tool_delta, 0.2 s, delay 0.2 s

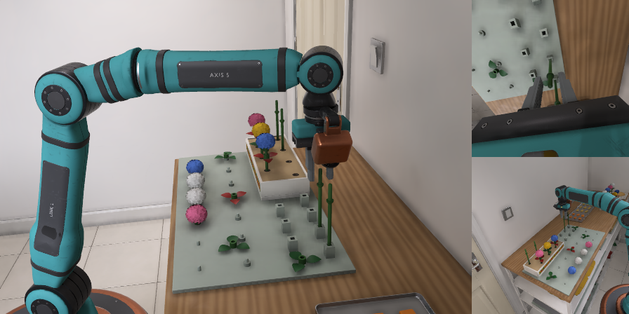R 153 428 896, 0 100 0, 100 0 10, 30. Camera 595, -3 39 92, 100 7 0

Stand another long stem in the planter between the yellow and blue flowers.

R500500500500500499477
